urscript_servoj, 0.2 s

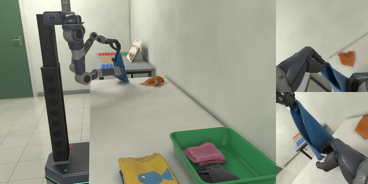R joints -45 14 9 71 68 -43 -3, 365 236 901, -44 82 -37, 88 47 0, 41, tips 15 19 124, 21 75 125, 4 75 125, -13 75 122, -28 78 109. L joints 21 -4 5 144 24 -76 -16, 407 255 1093, 50 0 -86, -86 0 -50, 0, tips 14 -43 124, 24 -42 123, 4 -55 126, -12 -47 122, -27 -49 109. Torso joints 648. Base. Camera 207 -1797 1377, 17 94 -31, 98 -18 -1
servoj([-0.7819, 0.2430, 0.1512, 1.2374, 1.1934, -0.7545, -0.0541]) # right
rq_move(146) # right
set_thumb([0.015, 0.019, 0.124]) # right
set_index([0.021, 0.075, 0.125]) # right
set_middle([0.004, 0.075, 0.125]) # right
set_ring([-0.013, 0.075, 0.122]) # right
set_little([-0.028, 0.078, 0.109]) # right
servoj([0.3585, -0.0640, 0.0812, 2.5154, 0.4128, -1.3304, -0.2772]) # left
rq_move(255) # left
set_thumb([0.014, -0.043, 0.124]) # left
set_index([0.024, -0.042, 0.123]) # left
set_middle([0.004, -0.055, 0.126]) # left
set_ring([-0.012, -0.047, 0.122]) # left
set_little([-0.027, -0.049, 0.109]) # left
set_torso([0.648])
set_base([0.000, 0.000, 0.0000])

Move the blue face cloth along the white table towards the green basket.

servoj([-0.7854, 0.2430, 0.1496, 1.2363, 1.1935, -0.7495, -0.0530]) # right
set_thumb([0.018, -0.069, 0.112]) # left
set_index([0.019, -0.035, 0.118]) # left
set_middle([0.004, -0.045, 0.121]) # left
set_little([-0.028, -0.049, 0.109]) # left
set_base([0.000, 0.000, 0.0001])
